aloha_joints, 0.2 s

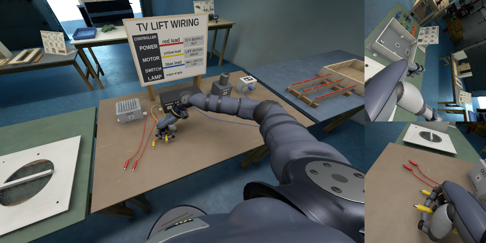R joints 63 42 -77 94 105 -60 -26, 464 -81 35, -35 11 -93, 30 95 0, 2, tips 17 34 106, 18 57 108, 6 44 67, -10 41 59, -22 40 53. L joints 30 105 3 133 -127 90 0, 452 470 479, 99 9 -11, 13 -91 40, 96, tips 15 12 123, 21 -106 124, 4 -106 125, -13 -107 122, -28 -104 102. Torso joints 696. Base. Head -22 49. Camera 122 -28 564, 60 -24 -76, -37 -93 0
[0.521, 1.834, 0.056, 2.319, -2.214, 1.564, 0.008, 1.00, 0.015, 0.012, 0.123, 0.021, -0.106, 0.124, 0.004, -0.106, 0.125, -0.013, -0.107, 0.122, -0.028, -0.104, 0.102, 1.093, 0.733, -1.341, 1.637, 1.828, -1.048, -0.455, 0.02, 0.017, 0.034, 0.106, 0.018, 0.057, 0.108, 0.006, 0.044, 0.067, -0.010, 0.041, 0.059, -0.022, 0.040, 0.053, 0.696, 0.000, 0.000, 0.000, -0.380, 0.861]

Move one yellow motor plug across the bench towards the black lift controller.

[0.523, 1.833, 0.055, 2.318, -2.214, 1.565, 0.007, 1.00, 0.015, 0.012, 0.123, 0.021, -0.106, 0.124, 0.004, -0.106, 0.125, -0.013, -0.107, 0.122, -0.028, -0.104, 0.102, 1.082, 0.836, -1.322, 1.708, 1.793, -0.980, -0.336, 0.00, 0.018, 0.037, 0.105, 0.019, 0.053, 0.106, 0.006, 0.044, 0.067, -0.010, 0.042, 0.060, -0.021, 0.040, 0.054, 0.696, 0.000, 0.000, 0.000, -0.380, 0.861]
